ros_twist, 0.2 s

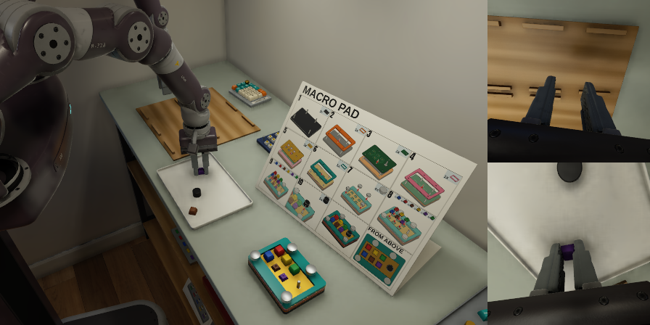R 416 130 17, -1 -1 -100, -99 11 1, 17. L 365 442 120, -1 -1 -100, -15 99 0, 36. Base. Camera 321 -674 683, 20 75 -63, 96 -27 -1

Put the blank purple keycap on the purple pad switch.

right_twist: {linear: {x: -0.001, y: -0.002, z: 0.005}, angular: {x: 0.02, y: 0.00, z: -0.02}}
right_gripper: {position: 0.013}
left_twist: {linear: {x: 0.000, y: 0.000, z: 0.000}, angular: {x: 0.00, y: 0.00, z: 0.00}}
left_gripper: {position: 0.036}
cmd_vel: {linear: {x: 0.000, y: 0.000}, angular: {z: 0.00}}
